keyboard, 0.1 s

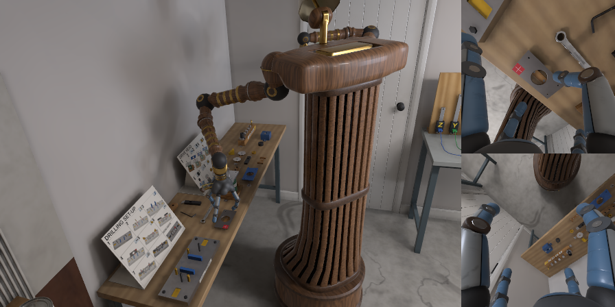R 434 664 2239, 1 100 0, -94 1 33, 195, tips 0 -110 179, 109 0 179, 0 109 179, -109 0 179. L -126 1090 1495, 0 100 0, -94 0 34, 85, tips 0 54 178, 141 0 162, 0 -50 178, -145 0 158. Base. Camera 1195, -4 46 89, 100 8 0

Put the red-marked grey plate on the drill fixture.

L> f3 z4
